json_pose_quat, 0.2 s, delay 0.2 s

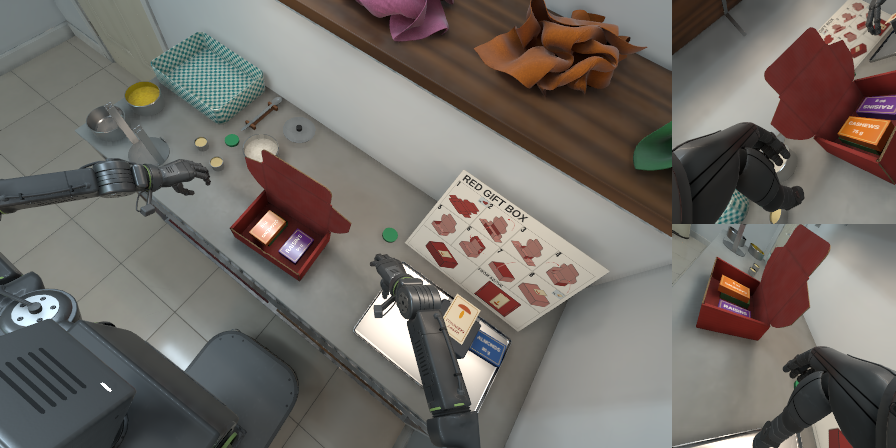R 538 -215 139, 0 0 -100, 65 76 0, 78, tips 13 -6 105, 18 85 105, 3 85 106, -10 85 102, -23 85 87. L 459 317 189, 25 -9 -96, -91 33 -26, 36, tips 13 -15 104, 18 -63 105, 3 -64 106, -10 -64 102, -23 -66 92. Base. Camera 257 -178 967, 38 16 -91, 55 -83 8
{"right": {"position": [0.538, -0.215, 0.139], "rotation": [0.001, -0.345, -0.938, -0.002], "gripper": 0.078, "thumb": [0.013, -0.006, 0.105], "index": [0.018, 0.085, 0.105], "middle": [0.003, 0.085, 0.106], "ring": [-0.010, 0.085, 0.102], "little": [-0.023, 0.085, 0.087]}, "left": {"position": [0.459, 0.317, 0.189], "rotation": [0.077, -0.568, 0.812, -0.108], "gripper": 0.036, "thumb": [0.013, -0.015, 0.104], "index": [0.018, -0.063, 0.105], "middle": [0.003, -0.064, 0.106], "ring": [-0.010, -0.064, 0.102], "little": [-0.023, -0.066, 0.092]}, "base": [0.000, 0.000, 0.000]}

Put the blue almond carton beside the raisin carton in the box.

{"right": {"position": [0.556, -0.334, 0.139], "rotation": [0.001, -0.452, -0.892, 0.001], "middle": [0.003, 0.085, 0.105], "little": [-0.023, 0.086, 0.087]}, "left": {"thumb": [0.012, -0.016, 0.105], "little": [-0.024, -0.066, 0.092]}}
